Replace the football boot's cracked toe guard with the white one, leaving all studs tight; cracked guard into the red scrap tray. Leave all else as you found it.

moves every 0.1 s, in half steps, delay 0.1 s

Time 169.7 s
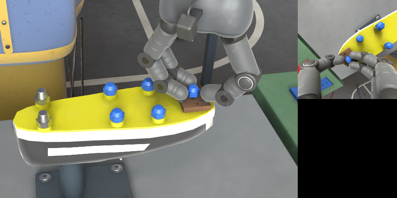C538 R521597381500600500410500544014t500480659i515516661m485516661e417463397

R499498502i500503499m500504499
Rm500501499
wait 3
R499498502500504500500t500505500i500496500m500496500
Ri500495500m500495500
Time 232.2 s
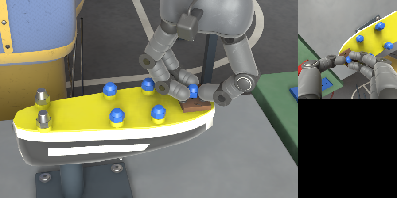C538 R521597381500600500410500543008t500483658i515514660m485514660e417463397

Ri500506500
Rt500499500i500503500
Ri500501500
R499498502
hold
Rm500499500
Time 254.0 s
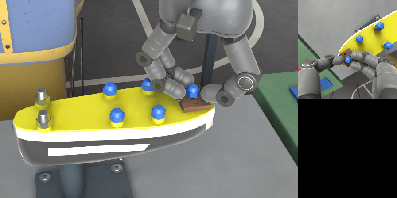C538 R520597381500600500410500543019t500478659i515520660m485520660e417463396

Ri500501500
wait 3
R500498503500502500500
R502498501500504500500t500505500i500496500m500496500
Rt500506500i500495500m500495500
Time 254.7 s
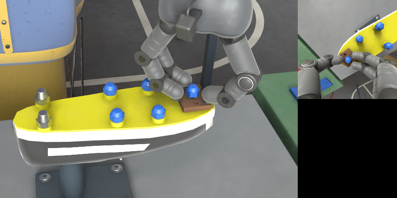C538 R520597381500600500410500544021t500477659i515521660m485521660e417464396

Ri500495500
Rt500504500i500495500m500495500
Rt500503500i500495500m500495500
Rt500503500i500495500m500495500
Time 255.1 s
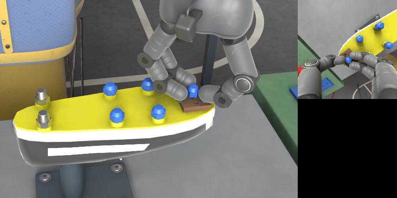C538 R521597380500600500411500545010t500483659i515515660m485516660e417464396

Rt500499500i500495500m500495500
Ri500499500m500495500
Rm500494499
R500498503500498500500t500502499i500498499m500499499
Rt500504498i500497498m500499498
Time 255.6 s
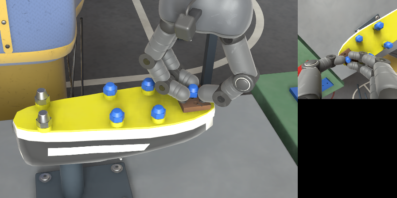C538 R520597381500600500410500545005t500483659i515511661m485511661e417464396

R502498501500496500500m500499498
Rt500501500i500499500m500499500
Rt500498501i500501501m500500501
Rt500496501i500503501m500501501
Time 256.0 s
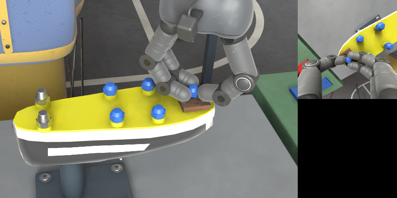C538 R521597381500600500410500543005t500484659i515511661m485512661e417464396

Rt500495500i500504500m500503500
Rt500494500i500505500m500504500
Ri500509499m500510499
Rt500498499i500507499m500509499
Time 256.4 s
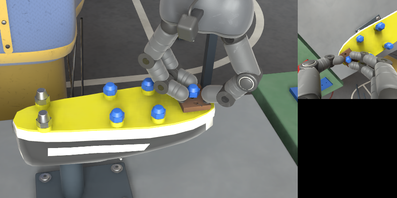C538 R521597381500600500410500543015t500478659i515516661m485515661e417464396

Ri500504499m500505499
Rm500501500
Rm500499500
hold
R498498503500504500500
Rt500504500i500496500m500496500
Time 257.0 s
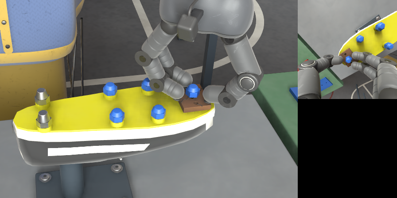C538 R521597381500600500410500544021t500477658i515521660m485521660e417464396

R499498502498504499500t500505500i500495500m500495500
Rm500495500
Rt500503500i500495500m500495500
Rt500503500i500495500m500495500
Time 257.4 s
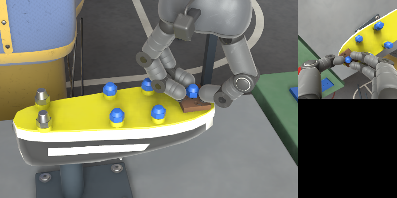C538 R520597381500600500411500546012t500482658i515516660m485516660e416464396

Rt500503500i500495500m500495500
Rt500504500i500495500m500495500
Rt500498500i500495500m500495500
R499500502500498500500i500501500m500494500
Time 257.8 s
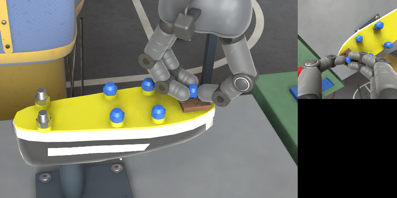C538 R520597381500600500411500546005t500484659i515511660m485512661e416464396

Rt500502498i500500499m500498498
R502498501500496500500t500505498i500499499
R502498501t500506498i500497498m500498497
Rt500502499i500500499m500500499
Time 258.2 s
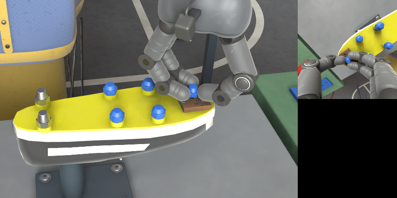C538 R521597381500600500410500544004t500484658i515511660m485511660e416464396

R499498502t500497500i500505500m500505500
Rt500493501i500509501m500509500
Ri500509501m500509500
hold
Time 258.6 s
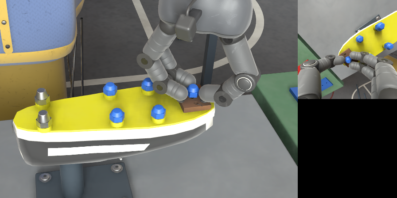C538 R520597381500600500410500544017t500479659i515518660m485519660e416464396

Rm500502500
hold
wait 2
R500498503500502500500
R500498503500504500500t500506500i500495500m500496500
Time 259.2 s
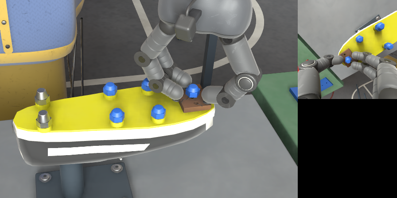C538 R520597381500600500410500544021t500478659i515521660m485521660e416464396

Rm500495500
Rt500506500i500495500m500495500
Rt500504500i500494500m500495500
Rt500500499i500495500m500495500
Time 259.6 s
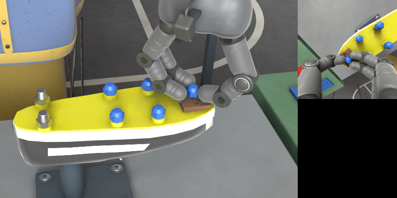C538 R521597381500600500411500545009t500484659i515515660m485515660e416464396

Rt500498500i500494500m500495500
Ri500494500m500495500
Rt500498500i500500499m500495500
Rt500501499i500499499m500499499
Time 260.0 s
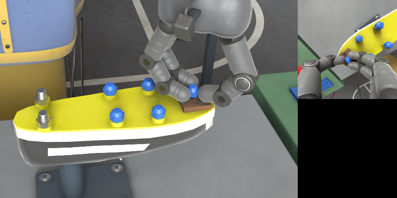C538 R520597381500600500411500545006t500482659i515510661m485511661e416464396

R502498501500498500500t500503498i500498498m500499498
Rt500505498i500496498m500497498
R500496503500496500500m500497498
R500496503t500501499i500500499m500500499e505498507
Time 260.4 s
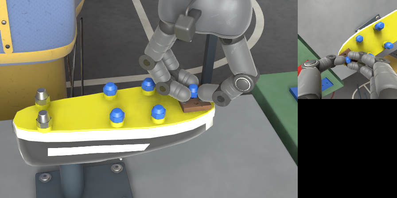C538 R520597381500600500410500544004t500484658i515510660m485511660e416464396

Rt500497500i500506500m500505500
Rt500494500i500510500m500509500
Rt500494501i500510500m500509500
Rm500506500
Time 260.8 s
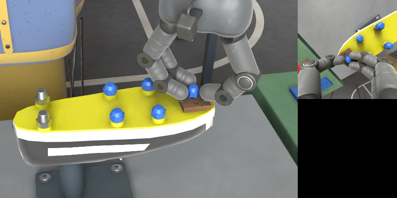C538 R521597381500600500410500543014t500480658i515517660m485517660e417463397

Rt500499500i500502500m500502500
hold
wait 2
R499498502500504500500
R500498500500506500500t500505500i500496500m500496500
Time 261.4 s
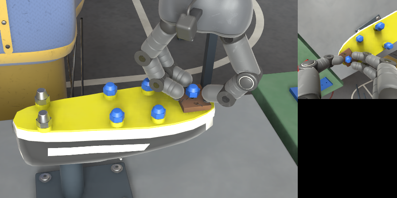C538 R521597381500600500410500543020t500478658i515521660m485521660e417463397

Rt500506500i500495500m500495500
Rm500495500
Rt500503500i500495500m500495500
Rt500503500i500495500m500495500
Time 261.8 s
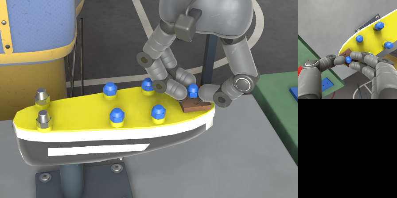C538 R521597380500600500411500545009t500484658i515516660m485515660e417463396

Ri500495500m500495500
Rt500498500i500495500m500495500
Ri500500501m500494500
R499500502i500501500m500494499
R499500502500498500500t500503499i500499499m500499498
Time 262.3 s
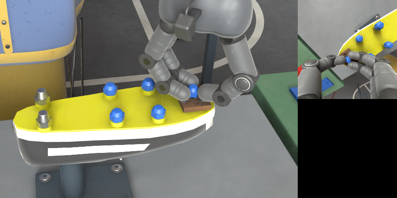C538 R520597381500600500411500545006t500483658i515511660m485511661e416463396

R502500501500496500500t500505498i500497498m500498497
Rt500505498i500496498
R500498500500498500500t500502499i500500499m500500499
Rt500496500i500505500m500505500
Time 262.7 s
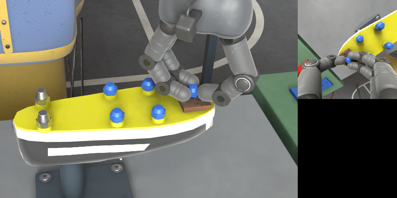C538 R521597381500600500410500544004t500485658i515511660m485511660e417463397

Rt500493500i500509500m500508500
Rt500493501i500509501m500509500
Rt500496501m500507501
Ri500502500m500503500
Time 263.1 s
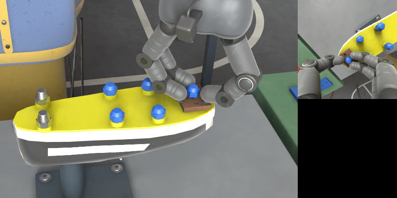C538 R521597380500600500410500543019t500478658i515519660m485519660e417463397

R499498504
Rm500499500
hold
hold
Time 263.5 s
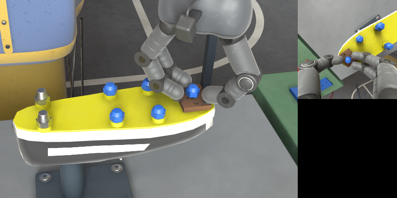C538 R520597381500600500410500543021t500478659i515520660m485521660e416463397

R500496503500502500500
R502496504500504500500t500504500i500496500m500496500
R500498503499504502500t500505500i500495500m500495500
Rt500505500m500495500
R500498503t500504500i500495500m500495500
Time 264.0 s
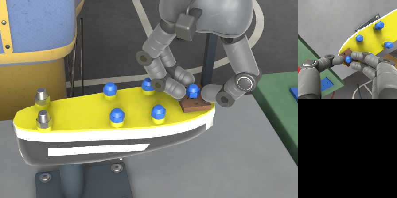C538 R521597381500600500411500545015t500481659i515517660m485518660e417463397

Rt500503500i500495500m500495500
Rt500503500i500495500m500495500
Rt500499500i500501500m500495500
Ri500501500m500495500
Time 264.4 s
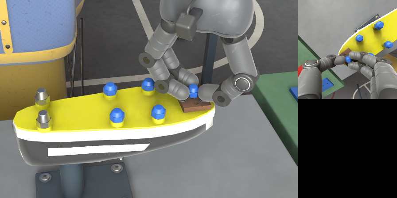C538 R521597381500600500411500545006t500484659i515513660m485511661e417463397

Rt500501499i500498499m500499499
R499498502500498500500t500504498i500496499m500498498
R499498502500496500500
Rt500503499i500498499
R500498503500498500500t500501500i500500499m500499500
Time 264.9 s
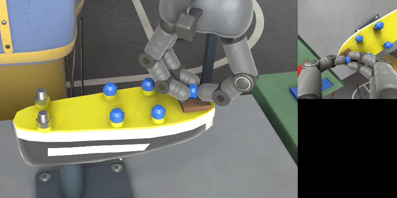C538 R521597381500600500410500544004t500484659i515512660m485510660e417463397

Rt500498500i500502500m500501500
Rt500497500i500503500m500503500
Rt500496500i500504500m500504500
Rt500495500i500505500m500505500
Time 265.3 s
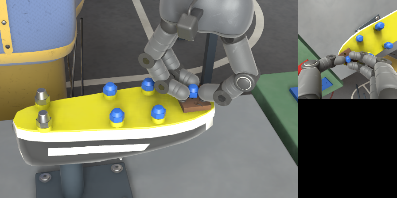C538 R521597381500600500410500543007t500483659i515514660m485511660e417463397

Ri500506500m500509500
Rm500507500
hold
hold
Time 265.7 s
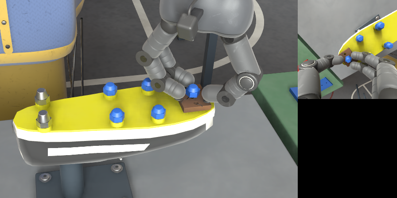C538 R521597381500600500410500543020t500478659i515520660m485520660e417463397

hold
R499498502498502499500
R498498499498504499500t500506500i500496500m500495500
R498498499500504500500i500495500
Rt500506500i500495500m500495500
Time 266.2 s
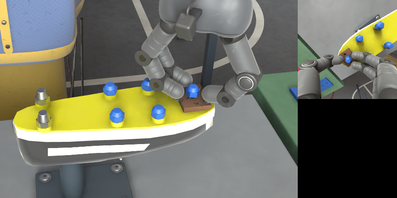C538 R521597381500600499410500545019t500479659i515520660m485520660e417463397

R500498503t500504500i500495500m500495500
Ri500495500m500495500
Rt500497500i500495500m500494500
Ri500495500m500494499
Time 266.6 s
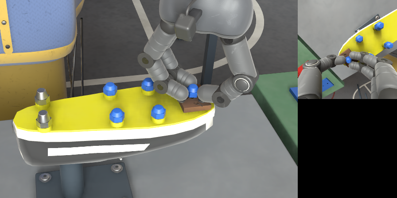C538 R521597380500600500411500545007t500485659i515514660m485514661e417463397

Ri500495500m500494499
Rt500503499i500500499m500499498
R502498501500498500500t500505498i500499498m500498498
R502498501500496500500t500506497i500498498m500497497
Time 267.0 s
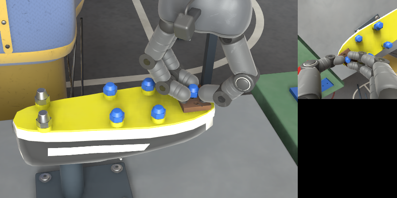C538 R520597381500600500411500545006t500482659i515510660m485511661e417463397

R502498501500496500500t500503498i500498499m500497498
R499496502t500499500i500499500m500499500
R499496502t500498501i500501501m500501501
Rt500496500i500502500m500502500
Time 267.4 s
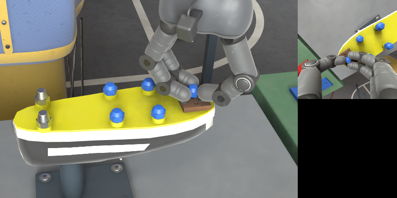C538 R520597381500600500410500543005t500484658i515511660m485512660e417463397

Rt500496500i500504500m500504500
Rt500495500i500505500m500505500
Ri500509500m500509499
Ri500507500
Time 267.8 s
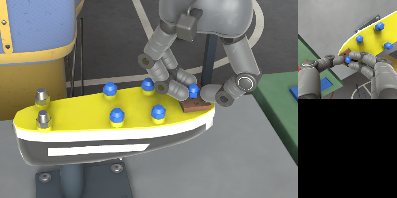C538 R521597381500600500410500543013t500479658i515514660m485515661e417463397

Ri500504500m500504500
hold
Rm500499500
hold
R500498503500502500500t500501500
R500498503500504500500t500505500i500496500m500496500
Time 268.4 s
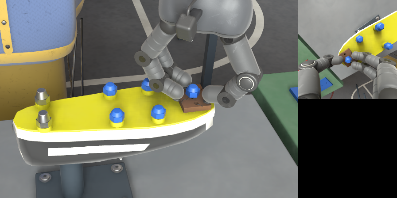C538 R520597380500600500410500543021t500477658i515520660m485521660e417463397

Ri500495500m500495500
Rt500504500i500495500m500495500
Rt500503500i500495500m500495500
Rt500503500i500495500m500495500
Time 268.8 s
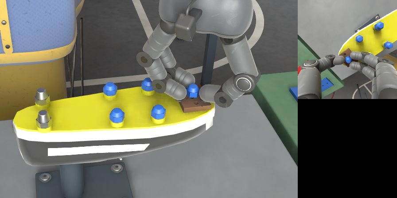C538 R521597381500600500411500545011t500482658i515516660m485516660e417463397

Rt500503500i500495500m500495500
Rt500501500i500495500m500495500
Rt500498500i500499500m500495500
Rt500500499i500499499m500499499
R500498503500498500500t500503498i500498498m500499498
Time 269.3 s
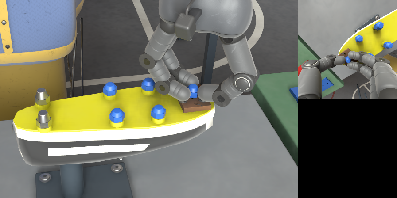C538 R520597381500600500411500545006t500483659i515511661m485511661e417463397

Rt500505498i500497498m500498498
R502498501500498500500t500503499i500498499
Rt500501500i500499500m500499500
R499498502500498500500t500498500i500501500m500501500
